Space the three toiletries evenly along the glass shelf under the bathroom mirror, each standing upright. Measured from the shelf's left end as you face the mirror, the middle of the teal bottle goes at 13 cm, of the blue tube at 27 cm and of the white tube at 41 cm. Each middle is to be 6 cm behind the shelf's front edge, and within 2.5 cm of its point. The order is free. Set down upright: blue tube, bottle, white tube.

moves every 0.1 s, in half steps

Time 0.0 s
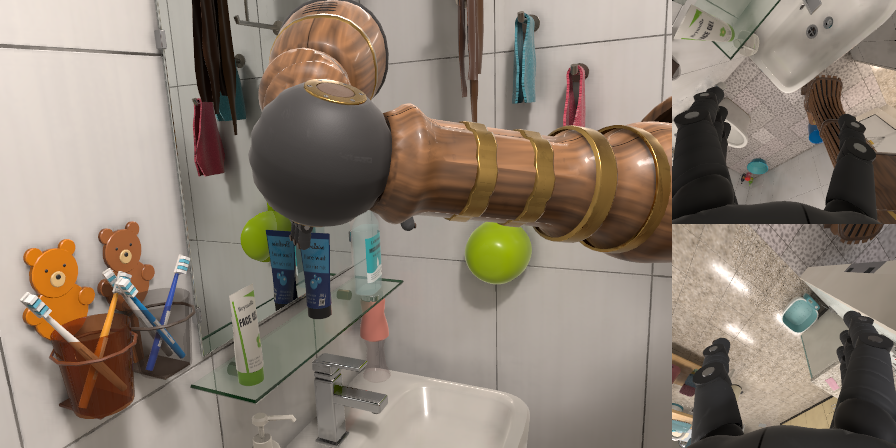C512 R758543511500600500404500472126t500425645i523574647m500574647r477574647e776498428 L502539426500600500596500527126t500576645i523426647m500426647r477426647e495508345

hold
R500494500 L500494500e500494500
R500480500e500482500 L500480500e500482500
R500464500e500466500 L500464500e500464500
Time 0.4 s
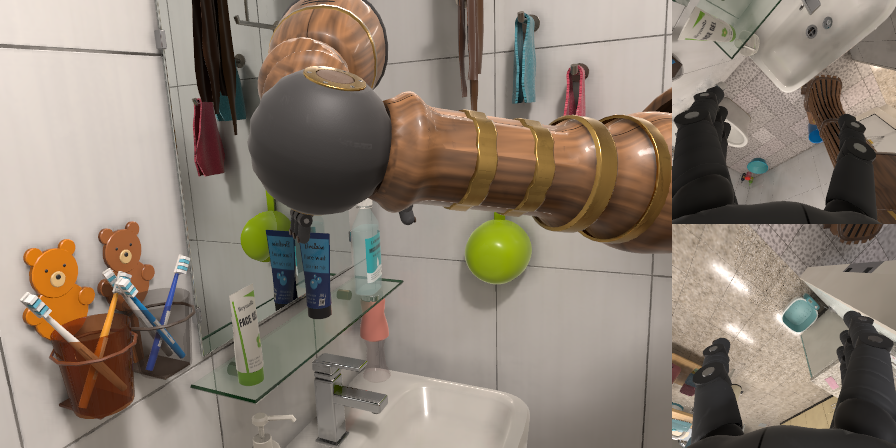C512 R758541511500600500404500472126t500425645i523574647m500574647r477574647e776496428 L502537427500600500596500527126t500576645i523426647m500426647r477426647e495506345

R500452498e498454500 L500452498e504444496
R500448498e496446500 L500448498e511424491
R502452498e496450500 L500452500e509430493
R502458500e500458500 L500458500e502454498
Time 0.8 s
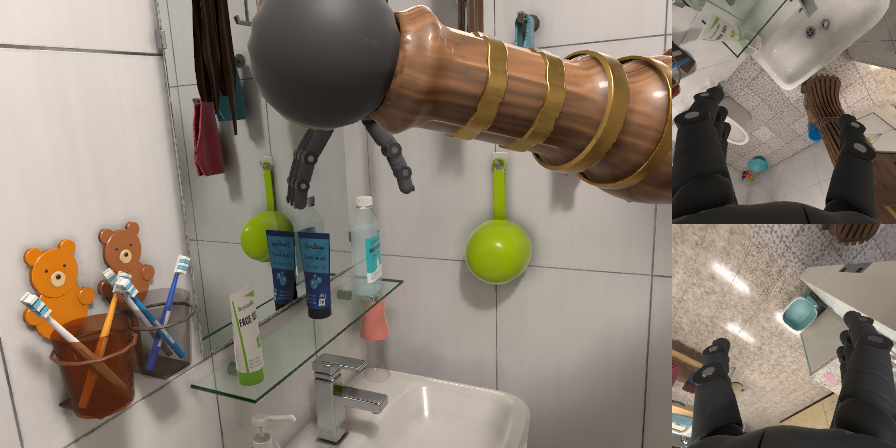C512 R758530511500600500404500473126t500425645i523574647m500574647r477574647e775485428 L502527426500600500596500527126t500576645i523426647m500426647r477426647e497491344

R500466500e502468500 L500466500e494480504
R498480500e506484502 L500480500e487510511
Le489516509
L500500500
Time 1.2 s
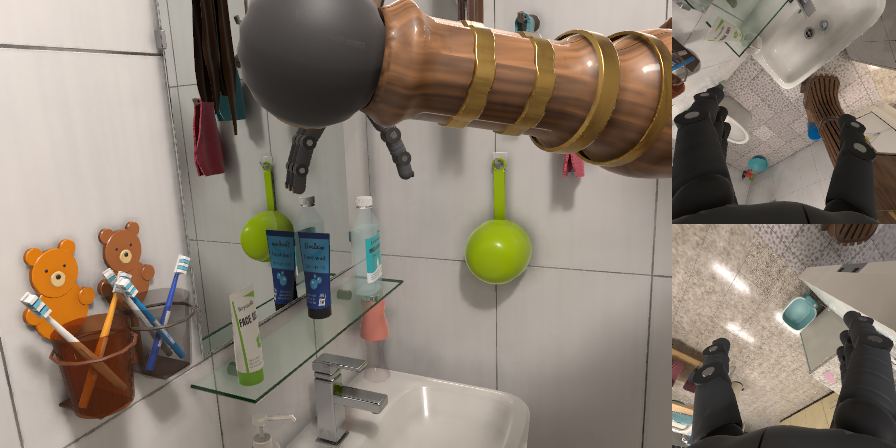C512 R758526511500600500404500472126t500425645i523574647m500574647r477574647e776481428 L502522427500600500596500527126t500576645i523426647m500426647r477426647e495491345

hold
hold
hold
L503504508504500496500t500491500i500509500m500509500r500509500
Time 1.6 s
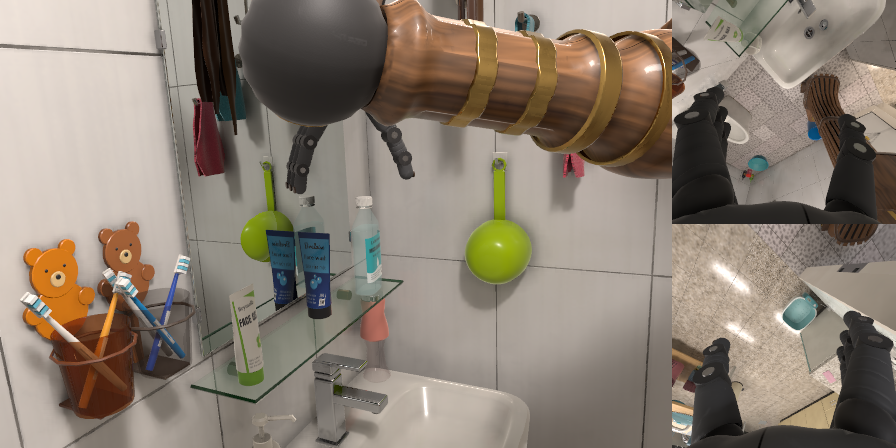C512 R758526511500600500404500472126t500425645i523574647m500574647r477574647e776481428 L503522427500600500596500527126t500576645i523426647m500426647r477426647e495491345

L506514523509500491500t500488500i500512500m500512500r500512500
L513526543515502483500t500489500i500511500m500511500r500511500
L522536560520502475500t500491499i500509499m500509499r500509499e486566525
L531538572526500470500t500494500i500504500m500504500r500504500e488558523
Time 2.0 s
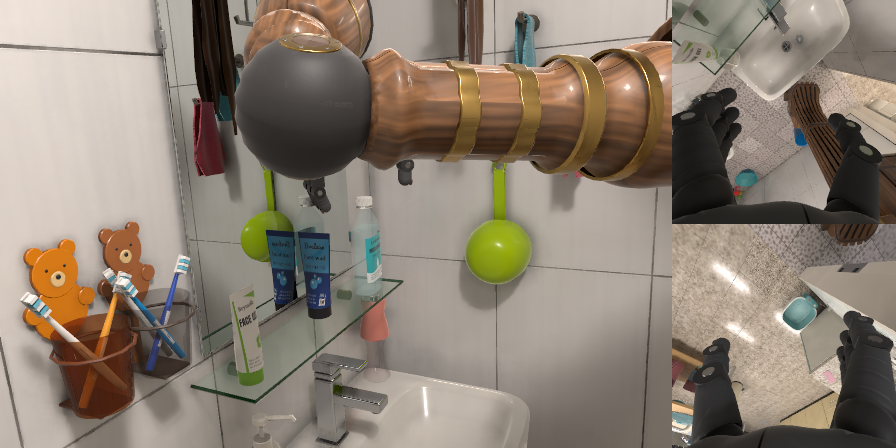C512 R758526511500600500404500473126t500425645i523574647m500574647r477574647e776481428 L506527435512599511595485526106t500563645i523440647m500440647r477440647e493500349

L536538581529498466500t500498500i500501500m500501500r500501500e500520506
L540538581531496462500t500493502i500506501m500506501r500506501e498508506
L546534584533494460500t500499500i500501500m500501500r500501500e497550514
L548530584533492456500t500494500i500504500m500504500r500504500e496592524
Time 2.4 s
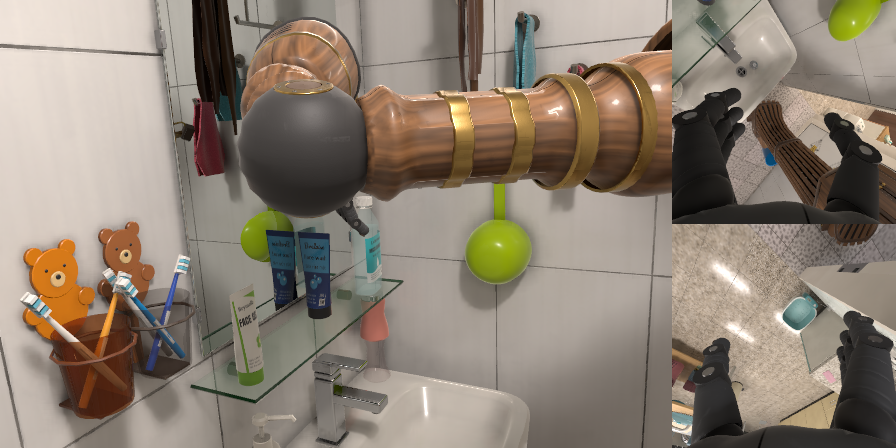C512 R758526511500600500404500472126t500425645i523574647m500574647r477574647e776481428 L516536453538586533586454521097t500558646i523444647m500444647r477444647e492508352

L548526588533490454500t500484500i500508500m500508500r500508500
L550524586534488452500t500499500i500501500m500501500r500501500
L550520582534486450500t500505499i500497500m500497500r500497500
L547516574532482450500
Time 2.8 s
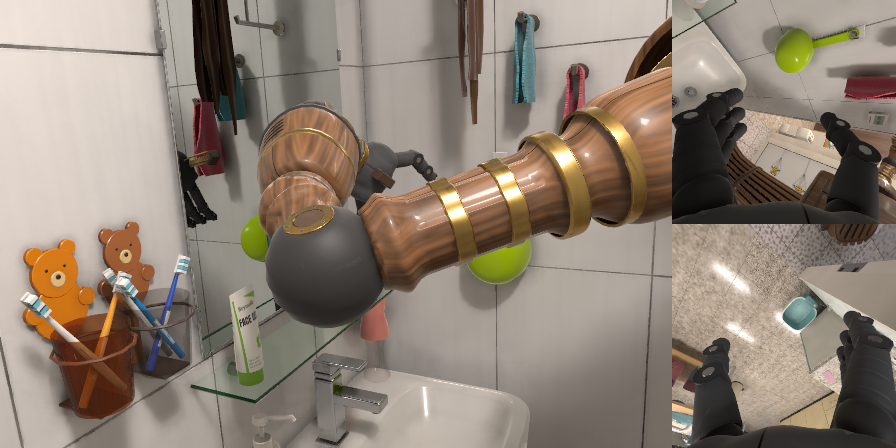C512 R758526511500600500404500472126t500425645i523574647m500574647r477574647e776481428 L528541475563552558558419511093t500556646i523445647m500445647r477445647e495532358

L545510566528480450500
L542506559526480450500t500502499
L536504555526478450500
L531504548522476449500
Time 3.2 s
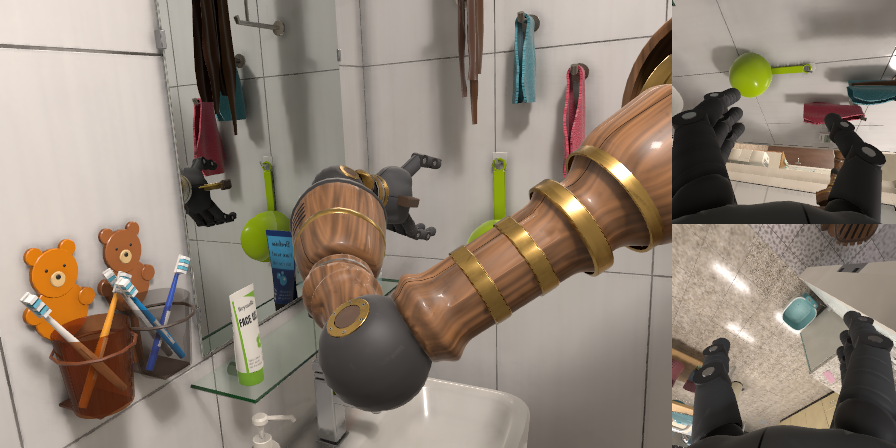C512 R758526511500600500404500472126t500425645i523574647m500574647r477574647e776481428 L537542488565514575522403499097t500558645i523443647m500443647r477443647e503553362

L529502542520476447500
L526500534518476447500
L520500528516474449500
L516500523514474449500
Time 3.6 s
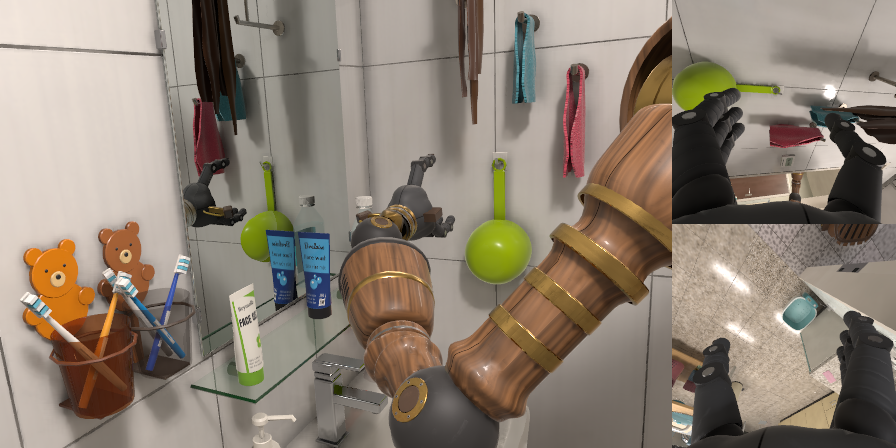C512 R758526511500600500404500472126t500425645i523574647m500574647r477574647e776481428 L541541496549481585484402487098t500559645i523443647m500443647r477443647e518572363

L515500519512474447500
L511502515510474447500
L507504511508476446500
L504504504506476446500
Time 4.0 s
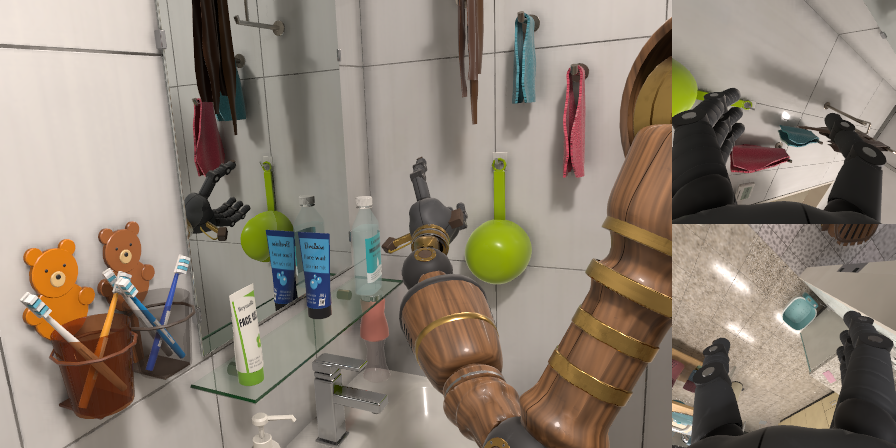C512 R758526511500600500404500472126t500425645i523574647m500574647r477574647e776481428 L542541499519460590449418474098t500559645i523443647m500443647r477443647e540588365

L504506500506476448500
L502504496505480456500
L500504494503486464500
L500502496502490474500
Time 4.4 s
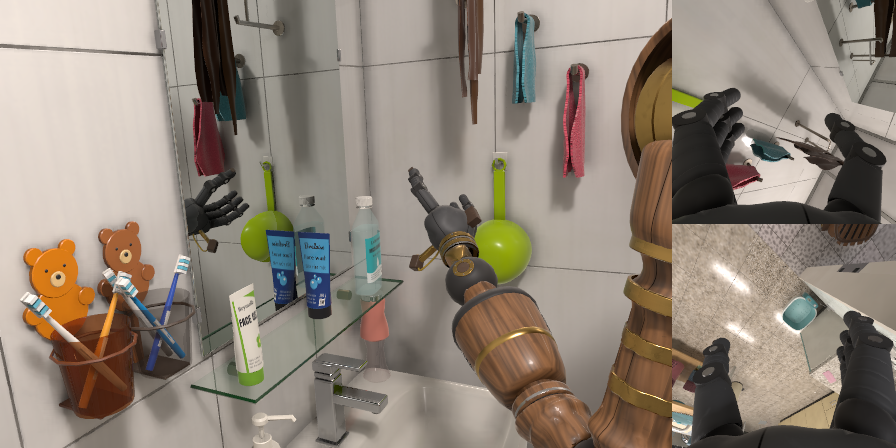C512 R758526511500600500404500472126t500425645i523574647m500574647r477574647e776481428 L542542498493455589431438464098t500559645i523443647m500443647r477443647e560595366

L500502498501494486500
L500500498500498494500
L498500498
hold
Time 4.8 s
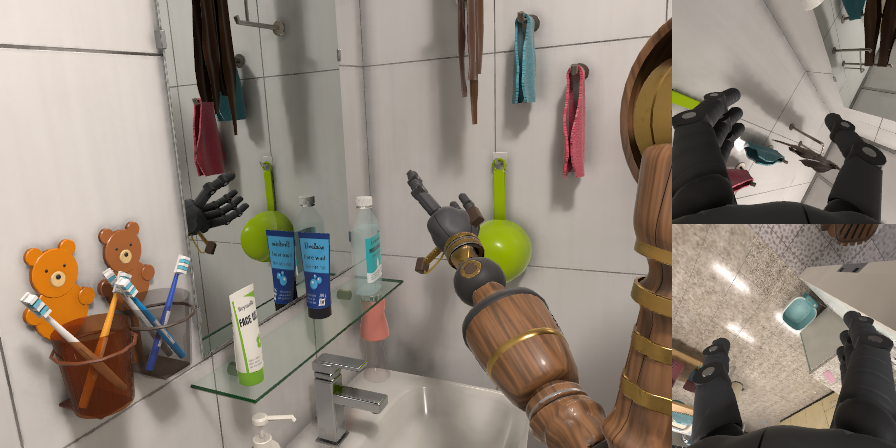C512 R758526511500600500404500472126t500425645i523574647m500574647r477574647e776481428 L542543498489456589429441462098t500559645i523443647m500443647r477443647e565596367

hold
L486500505499490486500
L467500512496482470500
L458504519495478458500
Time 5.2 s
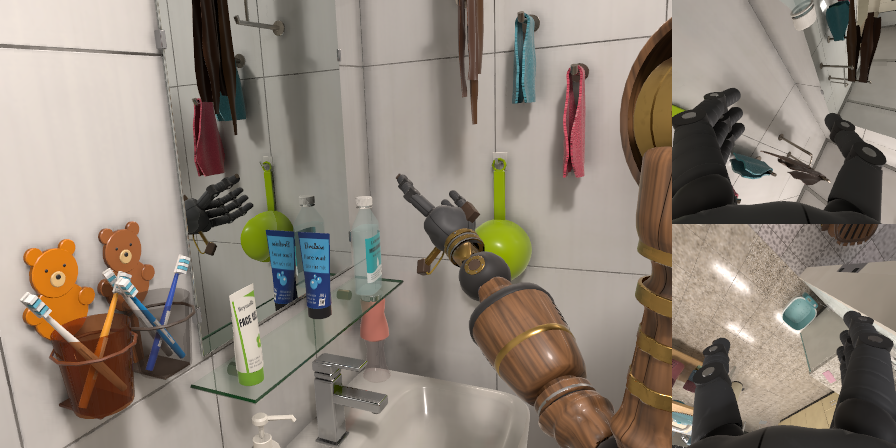C512 R758526511500600500404500472126t500425645i523574647m500574647r477574647e776481428 L537543500475460588424452457098t500559645i523443647m500443647r477443647e569597370

L456510521492476449500
L460516521490478445500
L466518522488480445500
L472518522486484445500
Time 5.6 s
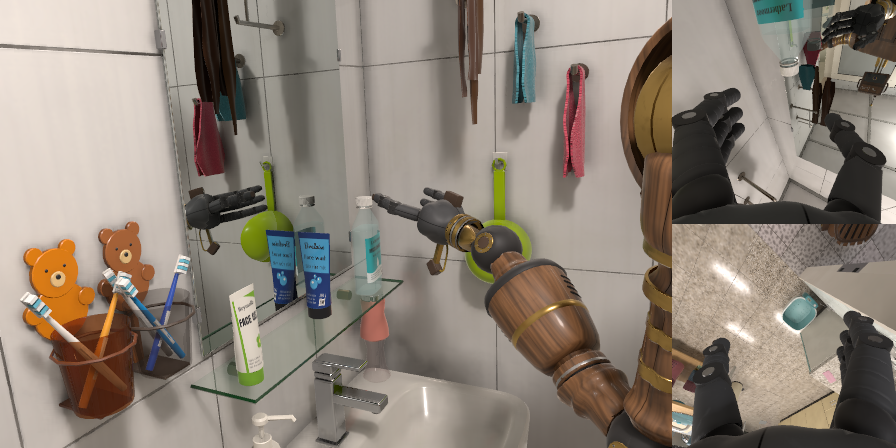C512 R758526511500600500404500472126t500425645i523574647m500574647r477574647e776481428 L528547505449483584418481446098t500559645i523443647m500443647r477443647e579597381

L480516521486486445500
L487510517486488445500
L489502517486488445500
L491498519484488447500
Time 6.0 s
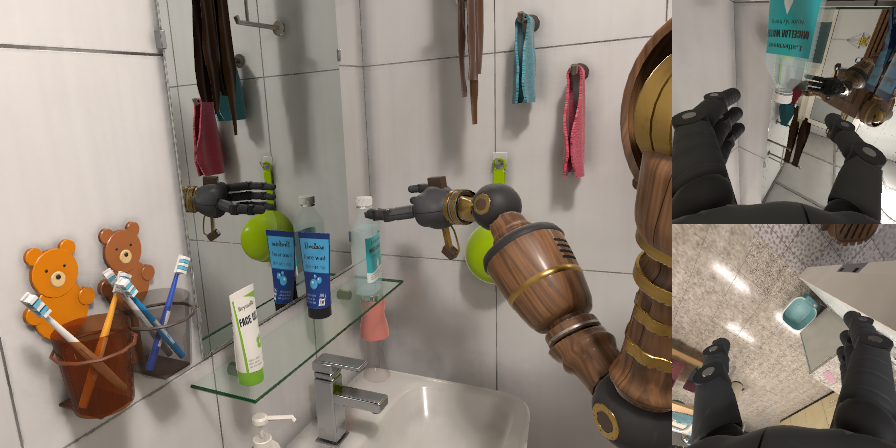C512 R758526511500600500404500472126t500425645i523574647m500574647r477574647e776481428 L525550509441515579421510439098t500559645i523443647m500443647r477443647e581593396

L492502521480488448500
L496512532473486452500
L497520540467486453500
L501522540461486457500
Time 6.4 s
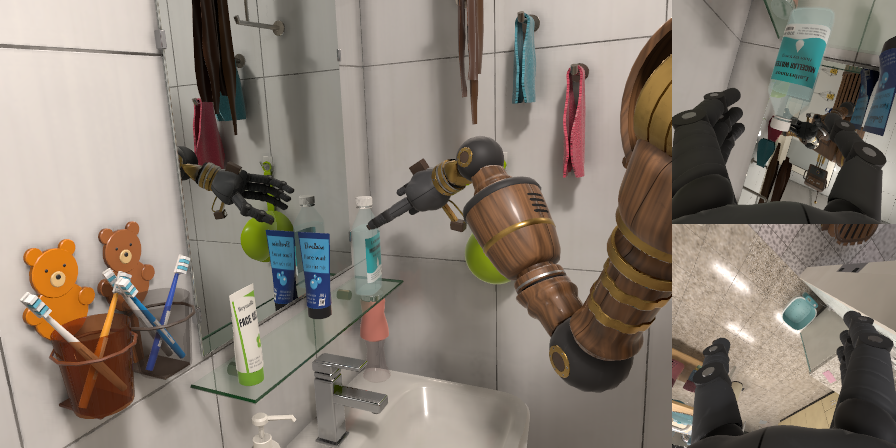C512 R758526511500600500404500472126t500425645i523574647m500574647r477574647e776481428 L524554516445551566434523428098t500559645i523443647m500443647r477443647e576584415

L501520536457486463500
L502514530454484467500
L501506520454484473500
L499498510459486479500
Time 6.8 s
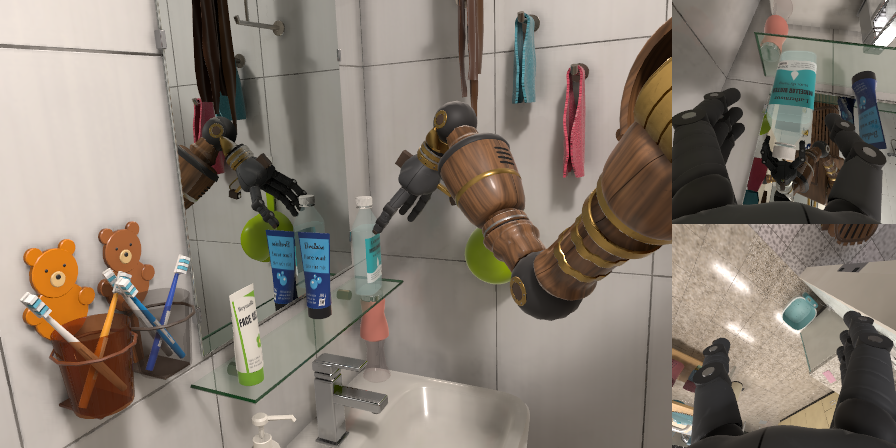C512 R758526511500600500404500472126t500425645i523574647m500574647r477574647e776481428 L525557522453578541446512416098t500559645i523443647m500443647r477443647e569567435

L500494502467488484500
L500492498479492488500
L500492498486496493500
L500496498
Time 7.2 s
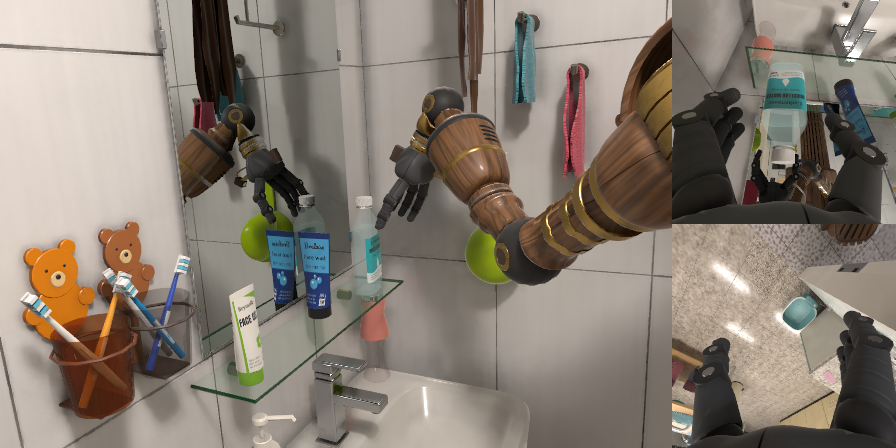C512 R758526511500600500404500472126t500425645i523574647m500574647r477574647e776481428 L525556522459588522453500412098t500559645i523443647m500443647r477443647e566557442

hold
hold
hold
L492506503500498498500t500496501
L481512509498496498500t500490501i500503500m500503500r500503500
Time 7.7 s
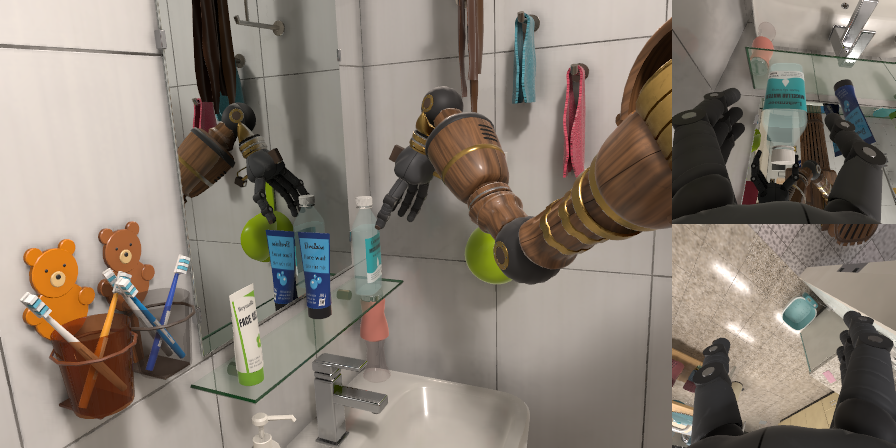C512 R758526511500600500404500472126t500425645i523574647m500574647r477574647e776481428 L524557522459589522453500412097t500558645i523443647m500443647r477443647e565556443

L467522516496494494500t500496501i500501500m500501500r500501500
L456532521497494492500t500491500i500504500m500504500r500504500
L454534521497496492500t500485500i500508501m500508501r500508501
L461530517497498492500t500501500i500501500m500501500r500501500
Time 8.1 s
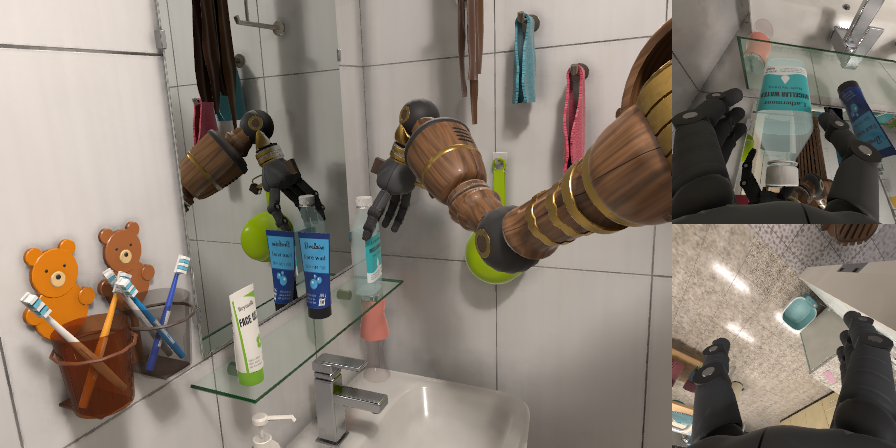C512 R758526511500600500404500472126t500425645i523574647m500574647r477574647e776481428 L517562525463591517457500410087t500551646i523446647m500446647r477446647e558551444

L473520512498498496500t500508499
L485510507500498498500t500511499
L496504502
L500500500
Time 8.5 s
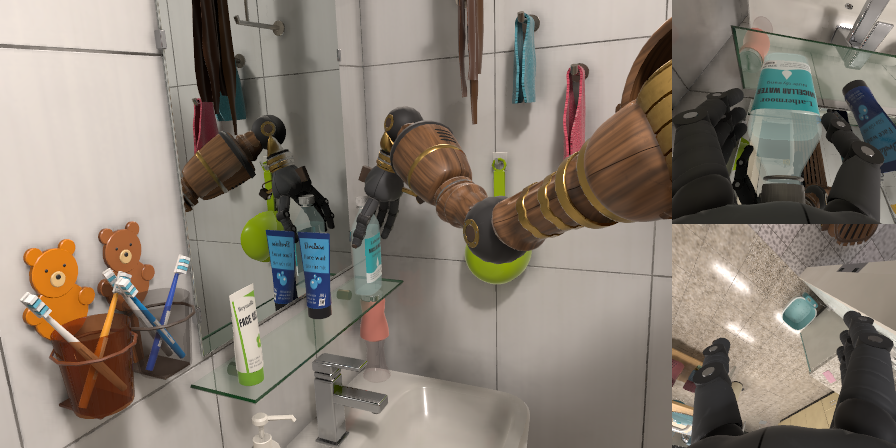C512 R758526511500600500404500472126t500425645i523574647m500574647r477574647e776481428 L512566528466593515458500409091t500555645i523447647m500447647r477447647e555548444

Lt500501500
hold
hold
hold
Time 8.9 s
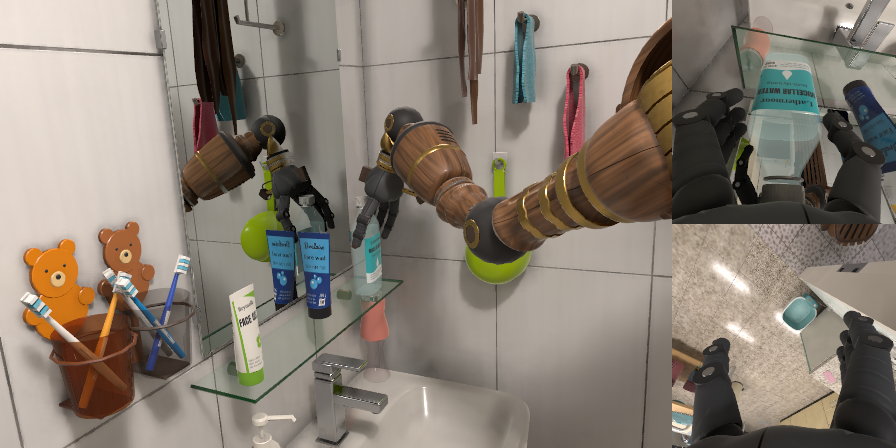C512 R758526511500600500404500472126t500425645i523574647m500574647r477574647e776481428 L512566528465593516458500409092t500556645i523446647m500446647r477446647e555549444

Lt500491500i500506500m500506500r500506500
Lt500487500i500511500m500511500r500511500
Li500511500m500511500r500511500
Lt500492500i500511500m500511500r500511500
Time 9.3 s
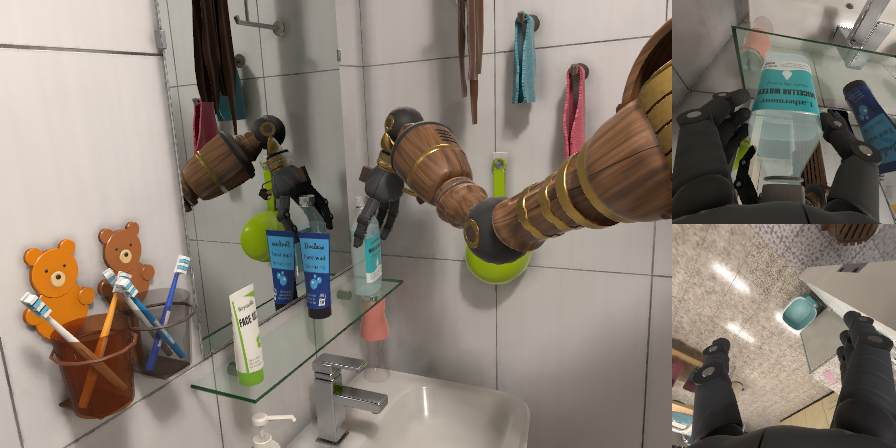C512 R758526511500600500404500472126t500425645i523574647m500574647r477574647e776481428 L512566528465593516458500409074t500547645i523455647m500455647r477455647e555549444

Lt500505500i500499500m500499500r500499500
Lt500495500i500502500m500503500r500502500
Lt500483498i500507499m500508499r500507499
Lt500471495i500516498m500517498r500516498
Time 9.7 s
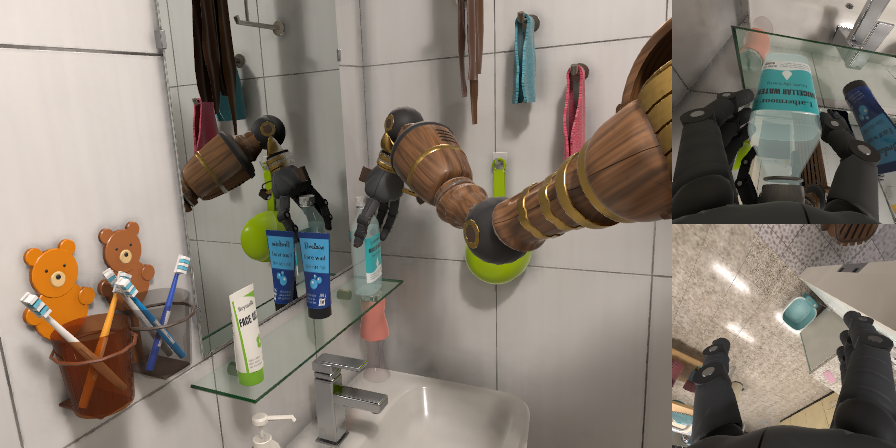C512 R758526511500600500404500472126t500425645i523574647m500574647r477574647e776481428 L512566528465593516458500409071t500545645i523460647m500457647r477459647e555549444

Lm500518498
Lt500472494i500513498m500524496r500518497
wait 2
L498494500
L498484500
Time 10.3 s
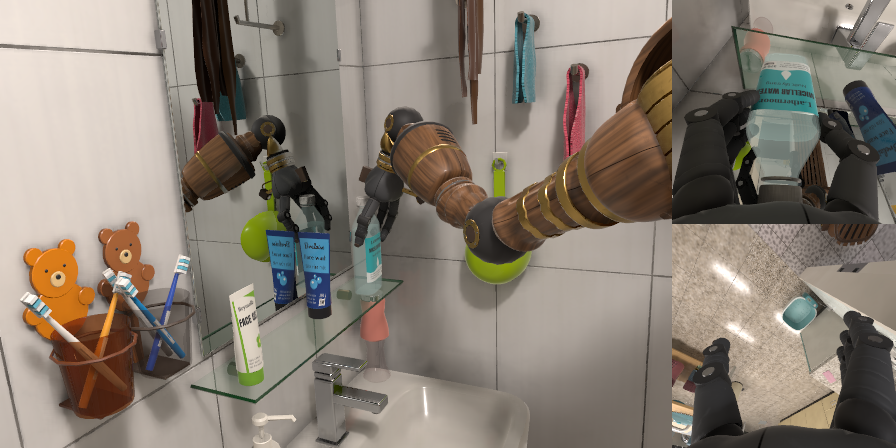C512 R758526511500600500404500472126t500425645i523574647m500574647r477574647e776481428 L512566528466593516458500409069t500543645i523465646m500457647r477462646e555548444

L500476500
L500474498
L502478498
L502486498
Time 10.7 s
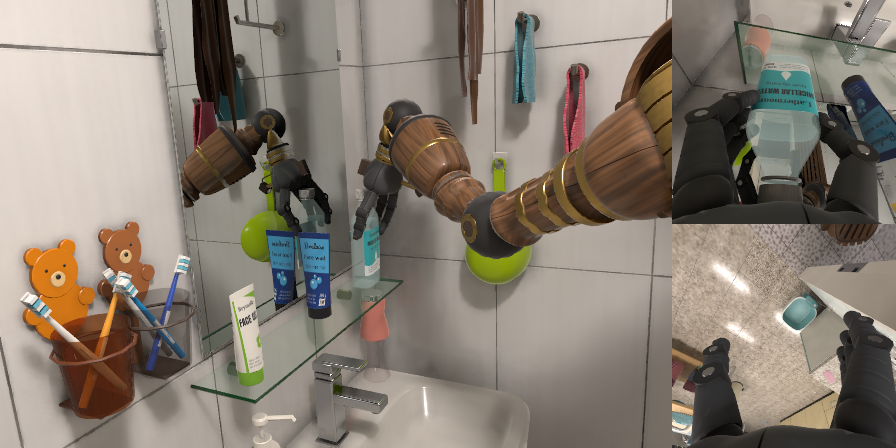C512 R758526511500600500404500472126t500425645i523574647m500574647r477574647e776481428 L511563528466593516458500409069t500543645i523465646m500457647r477462646e555546445

hold
hold
L503496490502506502500
L504492478504512502500
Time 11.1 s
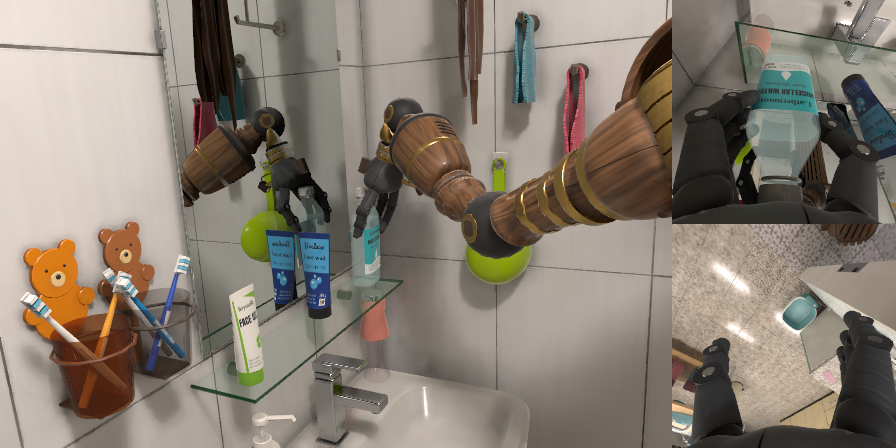C512 R758526511500600500404500472126t500425645i523574647m500574647r477574647e776481428 L512562528465592516458500409069t500543645i523465646m500457647r477462646e555548445

L507488460508522505500
L508486442512530505500
L507486426514536505500
L502486418516540505500
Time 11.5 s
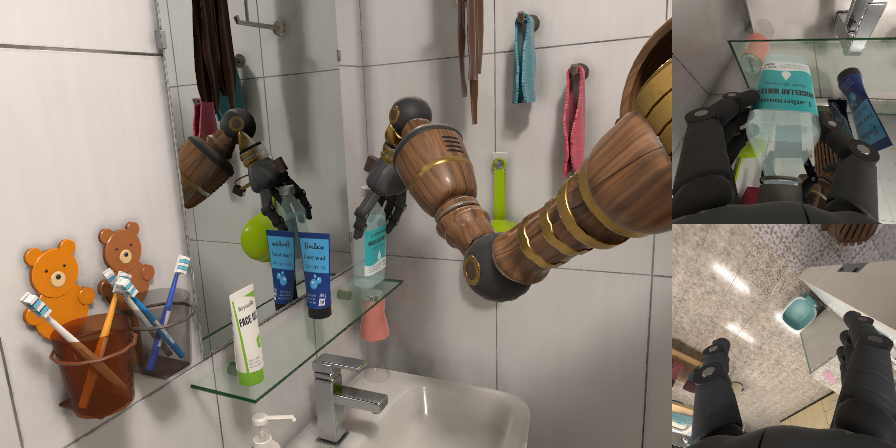C512 R758526511500600500404500472126t500425645i523574647m500574647r477574647e776481428 L513560519467590529441505419069t500543645i523465646m500457647r477463646e552562434

L497492410514538503500
L491496405510534501500m500523497r500515498
L479498406504528500500
L465498409498522498500
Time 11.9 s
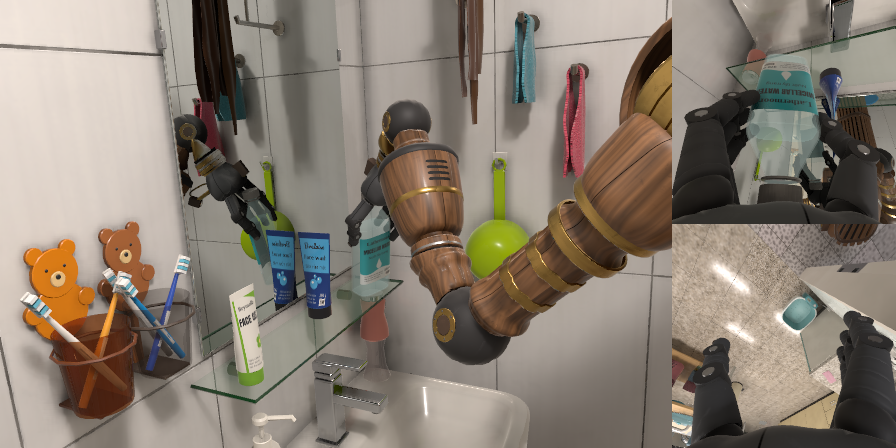C512 R758526511500600500404500472126t500425645i523574647m500574647r477574647e776481428 L511559497476585546420509441069t500543645i523465646m500457647r477463646e535572412

L454498414492514497500
L444498420486506497500
L435498429484498497500
L427498434484494499500
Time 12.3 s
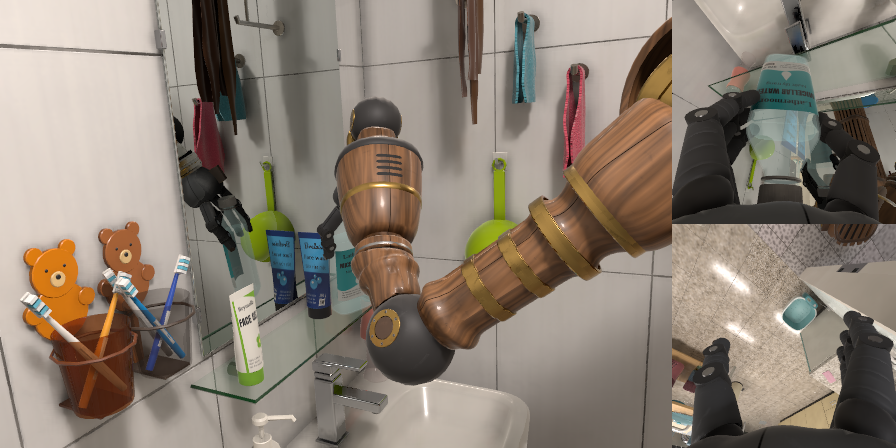C512 R758526511500600500404500472126t500425645i523574647m500574647r477574647e776481428 L500559479480589541417506445069t500544645i523465646m500457647r477463647e513563390

L422500440486490499500
L420498446488486499500
L418498448490486499500
L419498450494486500500
